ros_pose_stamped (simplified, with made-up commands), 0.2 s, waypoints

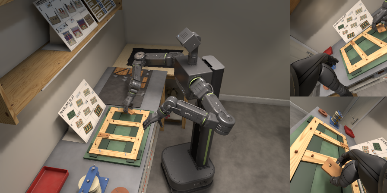R 505 -48 111, 0 -1 -100, 81 58 0, 33, tips 13 15 104, 20 61 105, 5 61 105, -9 36 47, -18 35 43. L 421 332 284, 0 0 -100, -97 26 0, 81, tips 13 10 103, 18 -89 104, 3 -90 105, -11 -90 102, -24 -88 86. Base. Camera 677 1287 1243, -18 -78 -60, -97 24 -3
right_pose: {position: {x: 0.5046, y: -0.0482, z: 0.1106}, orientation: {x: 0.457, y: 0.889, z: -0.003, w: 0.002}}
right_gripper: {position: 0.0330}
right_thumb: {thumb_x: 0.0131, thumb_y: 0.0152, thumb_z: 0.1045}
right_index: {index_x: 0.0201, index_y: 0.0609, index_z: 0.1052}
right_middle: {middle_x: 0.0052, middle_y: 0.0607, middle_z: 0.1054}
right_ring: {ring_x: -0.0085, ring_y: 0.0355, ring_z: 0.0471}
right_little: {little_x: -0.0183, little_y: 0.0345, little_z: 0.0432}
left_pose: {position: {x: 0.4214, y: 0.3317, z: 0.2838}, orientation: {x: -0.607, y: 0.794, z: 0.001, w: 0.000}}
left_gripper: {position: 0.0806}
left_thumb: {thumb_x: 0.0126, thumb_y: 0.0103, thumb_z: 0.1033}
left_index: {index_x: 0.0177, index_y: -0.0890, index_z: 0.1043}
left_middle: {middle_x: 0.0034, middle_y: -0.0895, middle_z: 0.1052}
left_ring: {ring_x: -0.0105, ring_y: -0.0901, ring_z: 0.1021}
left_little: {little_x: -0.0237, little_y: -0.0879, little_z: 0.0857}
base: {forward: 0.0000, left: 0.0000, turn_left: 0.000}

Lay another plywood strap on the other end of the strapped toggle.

right_pose: {position: {x: 0.5084, y: 0.0243, z: 0.1109}, orientation: {x: 0.386, y: 0.922, z: 0.001, w: 0.002}}
right_gripper: {position: 0.0184}
right_thumb: {thumb_x: 0.0140, thumb_y: 0.0324, thumb_z: 0.1008}
right_index: {index_x: 0.0193, index_y: 0.0523, index_z: 0.1033}
right_middle: {middle_x: 0.0046, middle_y: 0.0520, middle_z: 0.1031}
right_ring: {ring_x: -0.0089, ring_y: 0.0349, ring_z: 0.0475}
right_little: {little_x: -0.0180, little_y: 0.0345, little_z: 0.0431}
left_pose: {position: {x: 0.4213, y: 0.3317, z: 0.2838}, orientation: {x: -0.607, y: 0.795, z: 0.001, w: 0.000}}
base: {forward: -0.0001, left: -0.0001, turn_left: 0.000}
